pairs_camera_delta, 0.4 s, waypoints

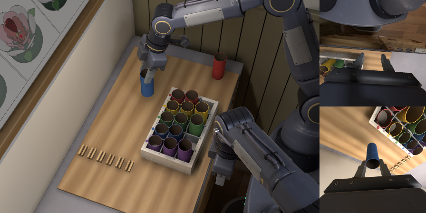R -44 -102 1318, -26 62 74, 29 78 -55, 39. L 165 169 1092, 1 58 82, -34 77 -54, 50. Base. Camera 1183, -1 -58 -82

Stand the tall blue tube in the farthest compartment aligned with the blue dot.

R: position x=+83 y=+67 z=-103 rotation rx=-0.3 ry=-3.2 rz=-4.6 grip=-5 | L: position x=+0 y=+0 z=+0 | base forward=+0 left=+0 turn_left=+0.0
